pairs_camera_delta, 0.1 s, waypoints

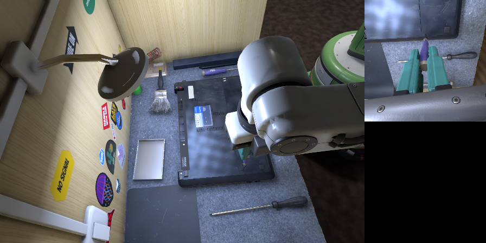R 137 60 483, 11 53 84, 98 -21 0, 13. Camera 1353, -11 -53 -84

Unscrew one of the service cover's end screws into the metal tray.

position x=+1 y=+3 z=+1 rotation rx=-5.1 ry=-24.0 rz=-37.7 grip=-9
